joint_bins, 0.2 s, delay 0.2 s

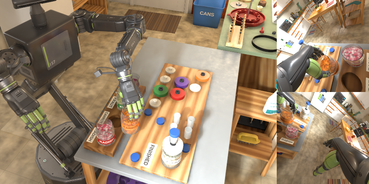R joints 53 83 -12 128 88 -97 39, 359 -352 281, 0 0 -100, 100 0 0, 96, tips 15 -12 123, 21 106 124, 4 106 125, -13 107 122, -28 104 102. L joints 98 16 -91 88 71 -64 47, 544 -52 169, 0 0 -100, -86 51 -1, 63, tips 16 -9 125, 21 -86 125, 4 -88 125, -13 -82 122, -28 -82 109. Torso joints 376. Base. Camera 1018 -668 991, -42 61 -68, 83 56 0

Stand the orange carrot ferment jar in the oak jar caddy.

127 128 128 128 128 129 128 255 128 128 128 128 128 128 128 128 128 128 128 128 128 128 128 133 130 127 151 123 114 159 127 128 128 128 128 128 128 128 127 128 128 128 128 128 128 128 128 128 128 128
